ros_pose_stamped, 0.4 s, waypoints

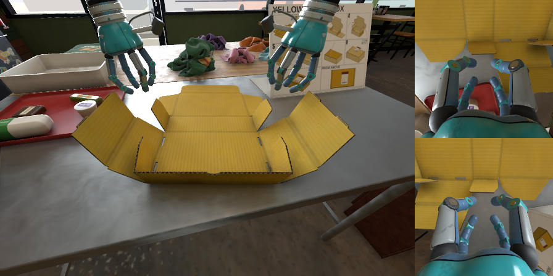R 545 -187 127, -5 17 -98, 71 -69 -15, 39, tips 0 -26 123, 26 0 123, 0 26 123, -26 0 123. L 541 167 124, -5 -17 -98, -71 -69 16, 39, tips 0 26 124, 26 0 124, 0 -26 124, -26 0 123. Base. Head 0 42. Camera 160 0 292, 74 0 -67, 0 -100 0
right_pose: {position: {x: 0.5447, y: -0.1871, z: 0.1265}, orientation: {x: -0.918, y: -0.385, z: -0.013, w: 0.089}}
right_gripper: {position: 0.0390}
right_thumb: {thumb_x: 0.0000, thumb_y: -0.0264, thumb_z: 0.1233}
right_index: {index_x: 0.0258, index_y: 0.0000, index_z: 0.1233}
right_middle: {middle_x: 0.0000, middle_y: 0.0259, middle_z: 0.1231}
right_ring: {ring_x: -0.0261, ring_y: 0.0000, ring_z: 0.1231}
left_pose: {position: {x: 0.5410, y: 0.1670, z: 0.1241}, orientation: {x: 0.918, y: -0.387, z: 0.008, w: 0.089}}
left_gripper: {position: 0.0386}
left_thumb: {thumb_x: 0.0000, thumb_y: 0.0261, thumb_z: 0.1235}
left_index: {index_x: 0.0260, index_y: 0.0000, index_z: 0.1236}
left_middle: {middle_x: 0.0000, middle_y: -0.0259, middle_z: 0.1235}
left_ring: {ring_x: -0.0259, ring_y: 0.0000, ring_z: 0.1234}
base: {forward: 0.0000, left: 0.0000, turn_left: 0.000}
head: {pan: 0.001, tilt: 0.734}

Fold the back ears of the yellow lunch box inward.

right_pose: {position: {x: 0.5473, y: -0.1736, z: 0.0987}, orientation: {x: -0.909, y: -0.385, z: -0.019, w: 0.156}}
right_gripper: {position: 0.0395}
right_thumb: {thumb_x: 0.0000, thumb_y: -0.0266, thumb_z: 0.1233}
right_index: {index_x: 0.0266, index_y: 0.0000, index_z: 0.1227}
right_middle: {middle_x: 0.0000, middle_y: 0.0259, middle_z: 0.1230}
right_ring: {ring_x: -0.0254, ring_y: 0.0000, ring_z: 0.1230}
left_pose: {position: {x: 0.5441, y: 0.1531, z: 0.0965}, orientation: {x: 0.911, y: -0.383, z: 0.014, w: 0.151}}
left_thumb: {thumb_x: 0.0000, thumb_y: 0.0262, thumb_z: 0.1235}
left_index: {index_x: 0.0253, index_y: 0.0000, index_z: 0.1231}
left_middle: {middle_x: 0.0000, middle_y: -0.0261, middle_z: 0.1235}
